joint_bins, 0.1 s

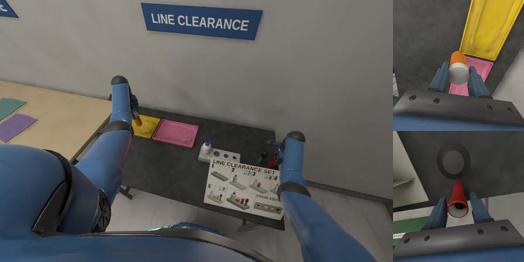R joints 14 35 53 0 -88 76, 619 -354 950, 0 0 -100, 100 -1 0, 48. L joints 31 56 43 0 -99 -119, 629 545 1109, 0 0 -100, 100 4 0, 40. Torso joints 830. Base. Camera 104 18 1750, 60 15 -78, 24 -97 0

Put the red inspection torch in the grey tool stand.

128 128 128 128 128 128 82 128 128 128 128 128 128 101 128 128 128 128
